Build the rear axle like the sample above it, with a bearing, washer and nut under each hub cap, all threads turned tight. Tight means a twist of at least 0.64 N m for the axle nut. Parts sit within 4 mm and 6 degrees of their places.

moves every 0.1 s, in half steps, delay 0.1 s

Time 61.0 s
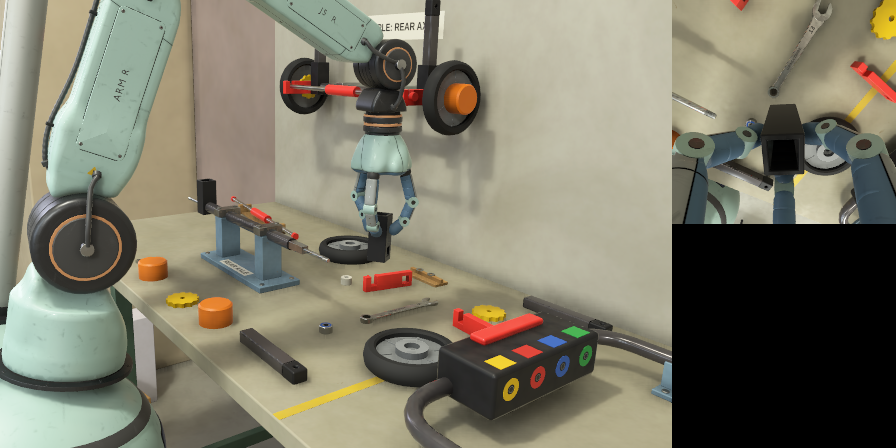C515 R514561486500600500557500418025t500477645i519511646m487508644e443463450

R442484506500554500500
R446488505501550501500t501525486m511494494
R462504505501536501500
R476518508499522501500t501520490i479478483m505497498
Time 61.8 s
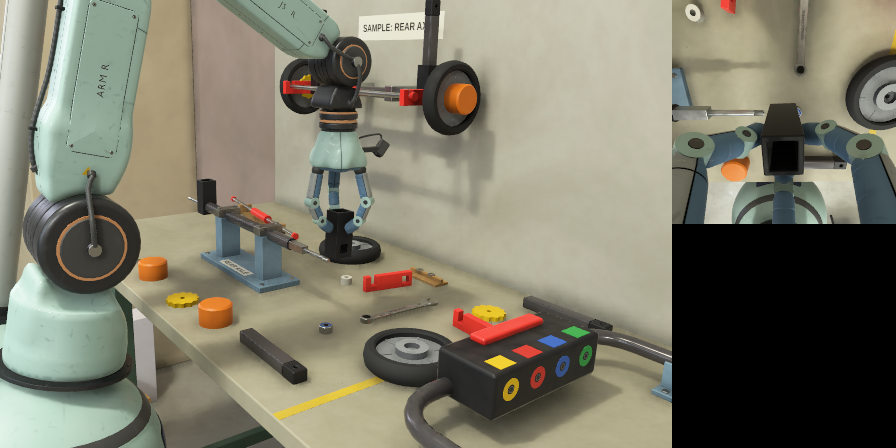C515 R499560489500600500511500401026t500476645i519511646m486508645e434460445

R500502500
R497510500501500499500
R496520502503502497500
R493524502503504497500
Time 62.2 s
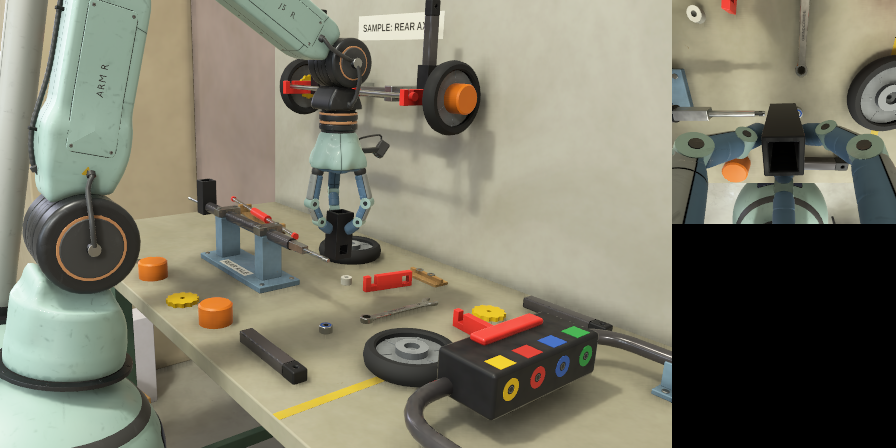C515 R498561489500600501511501401026t500477645i519511646m485508645e434460445

R492524503503504497500t501521490
R490520507
R488516513501502499500
R481510523500504497500
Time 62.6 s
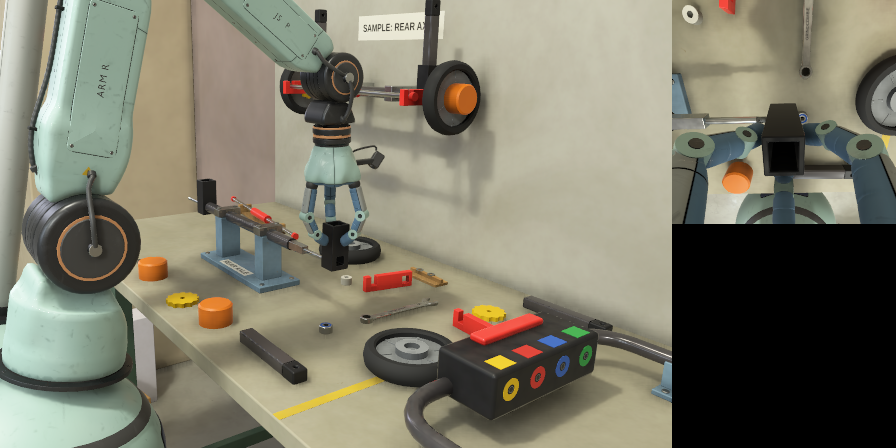C515 R496567490502600502508502400026t500477645i519511646m485508645e434460445

R473504535500504497500t501522489i478477482m506496497
R469500542499504499500t501521490i479477483m504497498
R470498541499504499500t501521490
R471496536497508497500t501521490
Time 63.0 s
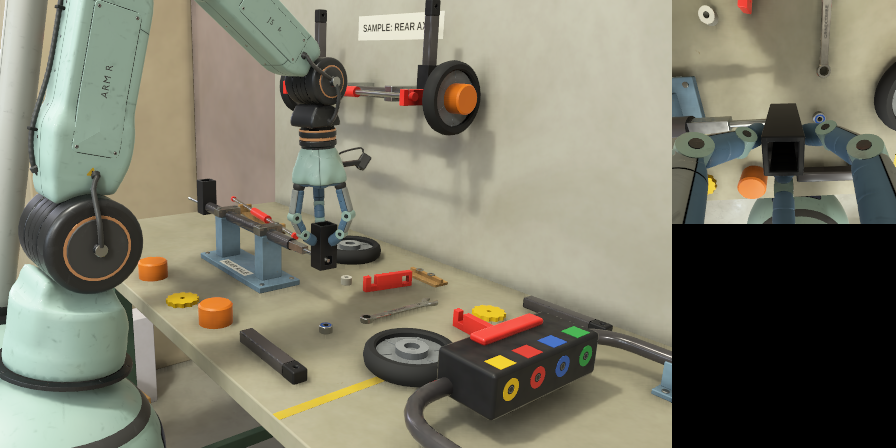C515 R491568497504600502505501400026t500477645i519511646m485508645e434460445

R473496529496512496500
R479498522497510497500
R488498516t501523488i476476480m508496496
R495500509t501526486i473475477m511494495
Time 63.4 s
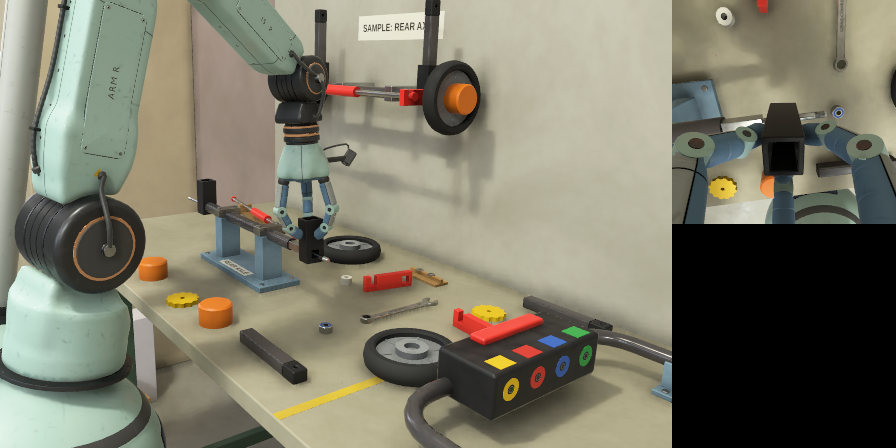C515 R486568503507600498499498400026t500476645i519511646m485508645e435460446

R497500506499500501500t501528484i471473474m514492493
R500500506t501525487i475475478m510494495
R503502506t501520490i481478484m504497498
R503502503504496501500t501520490
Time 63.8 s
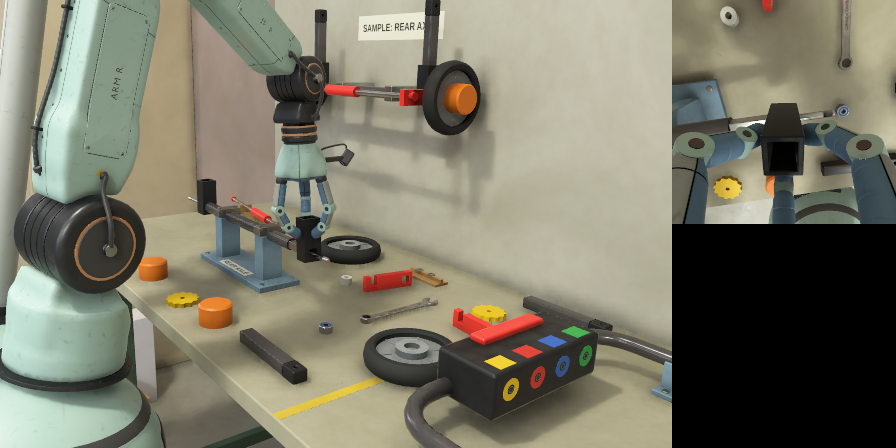C515 R485568505506600497498497400025t500477645i519511645m486508645e436461447

R501502501506490503500t501525487i475476479m508495496
R503500500507488504500t501527485i472474475m512493494
R503498500507488504500t501528484i471473474m513492493
R500498500506492503500t501523487i476475479m509495495
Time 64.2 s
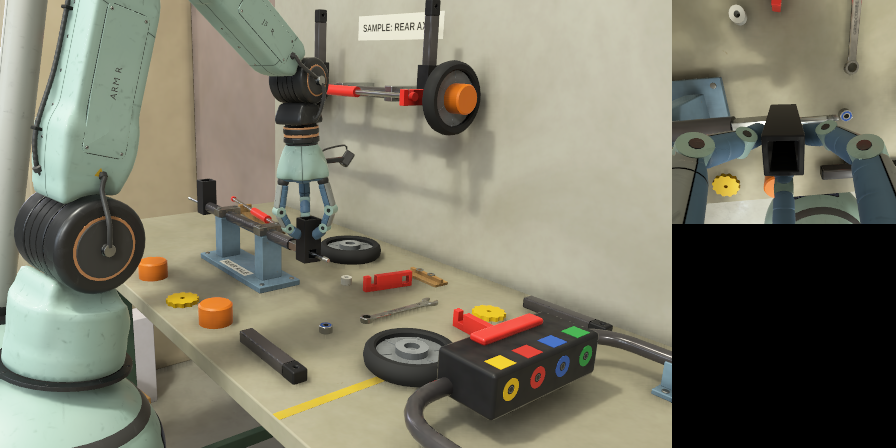C515 R486568505504600502505501400025t500477645i519511645m486508645e435461447

Rt501525486i474474477m512493493
R500498500500500500500t501526486m512493494
Rt501526485m511493494
R499498504t501525486
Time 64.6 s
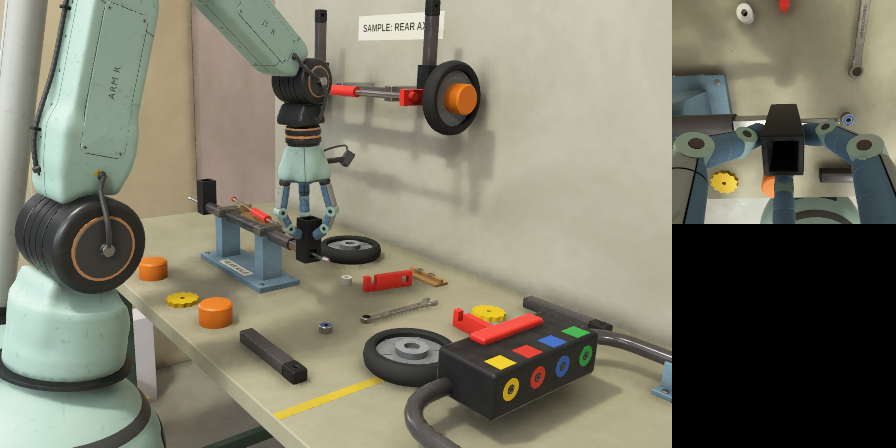C515 R485568505503600503508503400025t500477645i519511645m486508645e435461446

R489498515t501525486
R480500528t501525486i474473477m511494495
R477500530t501526486m510494495
R480500528t501523488i477474480m507496497
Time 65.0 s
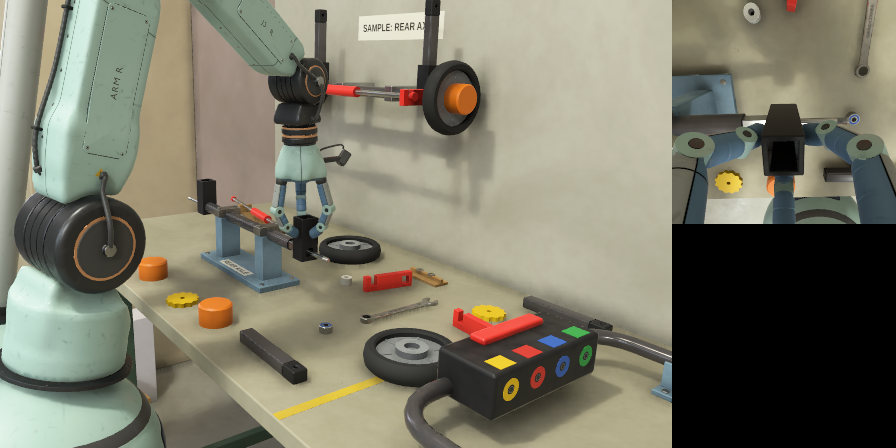C515 R483568508503600503508503400025t500477645i519511645m486508645e436461447

R485500522t501518492i482479486m503498499
R489500515t501518492
Rt501521490i479477483
R497500503t501521489
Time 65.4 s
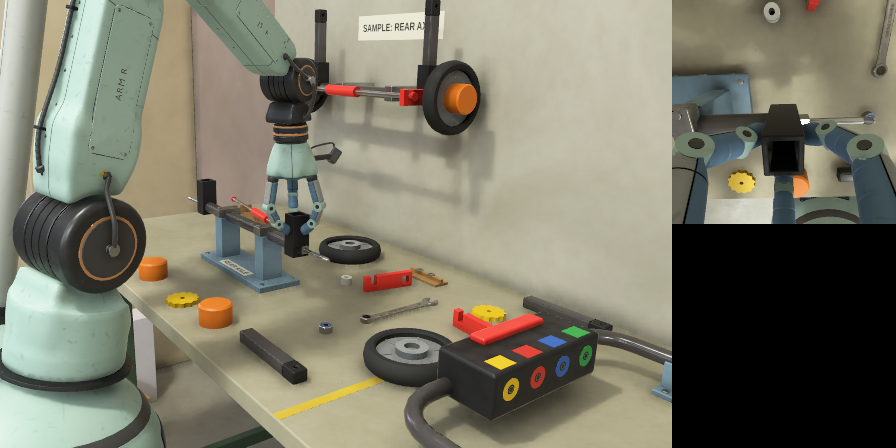C515 R480568513503600503508503400026t500477645i519511646m486508645e436461449

Rt501523488i476476480m507495497
Rt501525486i474475478m510493495
Rt501521489i476483484m509494495
R500500500t500507497i492492496m503498499
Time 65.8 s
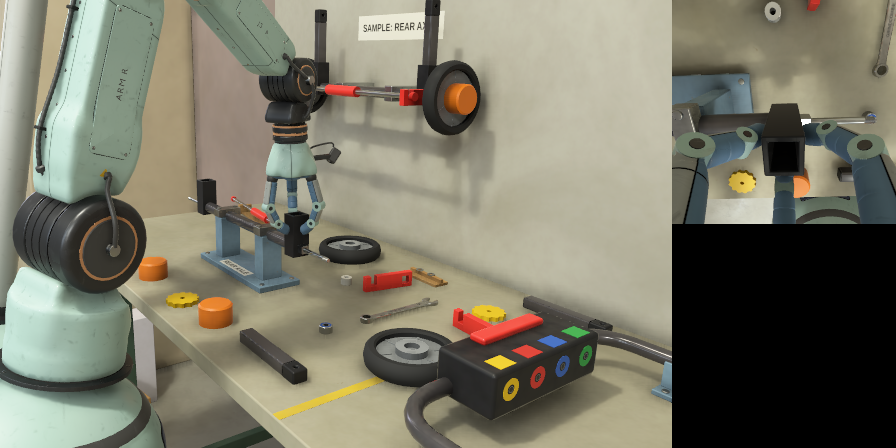C515 R480568513503600503508502400025t500477645i519512645m486509645e436461449

R501500499t500498500i501500500m499501500
Rt500496500i503500500m497502500
Rt500495500i504501500m495503500
Rt500486501i512506500m483509501
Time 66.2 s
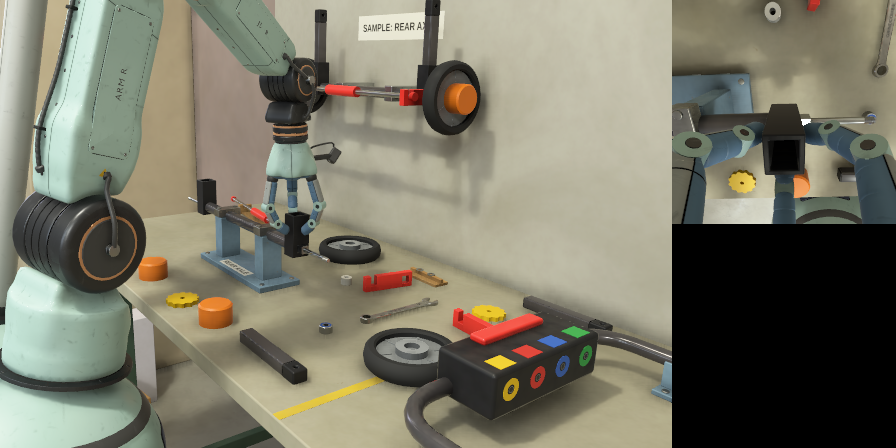C515 R480568513503600503508503400031t500474645i521513646m484510645e436461449

Ri512506500m485508501
Rt500493501i508504501
hold
hold
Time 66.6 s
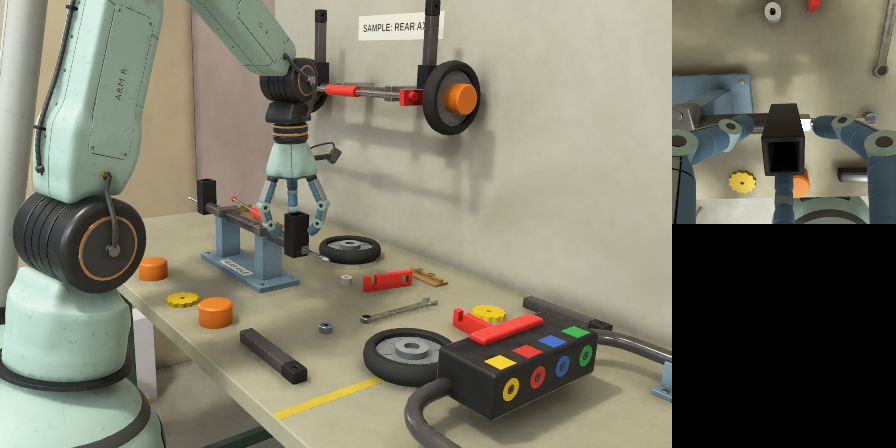C515 R480568513503600503508503400057t500462646i532519646m469518646e436461449

R500496500
R500476500
R500456500
R500448500
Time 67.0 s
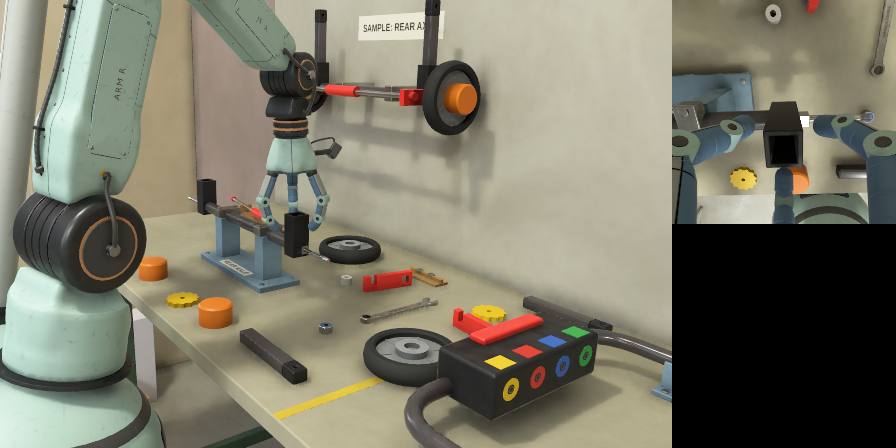C515 R480565513503600503508503400058t500463646i532519647m469518646e436461448

R501454499
R501474499
R500492500
hold
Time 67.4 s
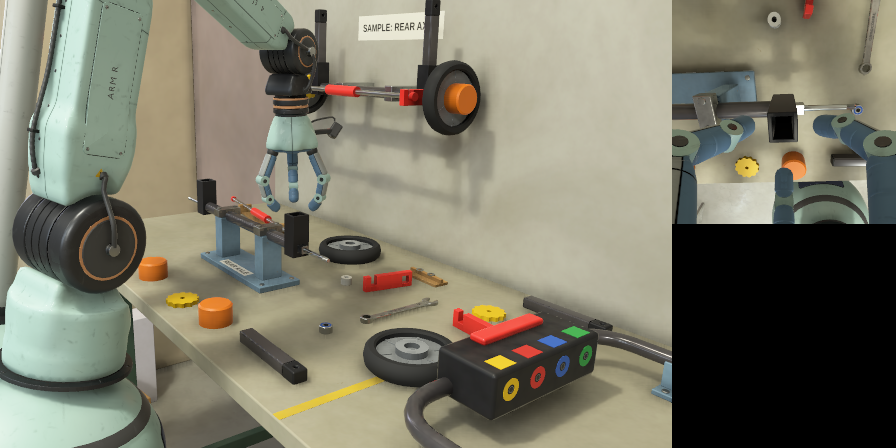C515 R480557512503600503508503400058t500463646i532519647m469518646e433460444

hold
R522492494500496500500t500505500i496497499m504498500
R546486489499492501500
R568496492497488500500t500501500i498499499m501499500
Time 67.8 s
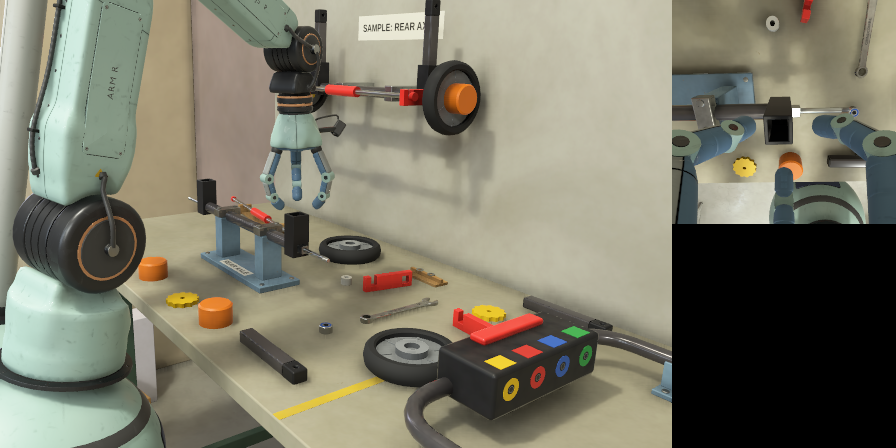C515 R483555512503600503510503401054t500465646i531517647m470517646e433460444

R578516502497484500500t500507498i490494497m509495497
R574542517497484500500t500501500i499500500m501500500
R566562529497484500500t500510497i489494496m512493496
R561570535500484500500t500498501i503502502m497502502
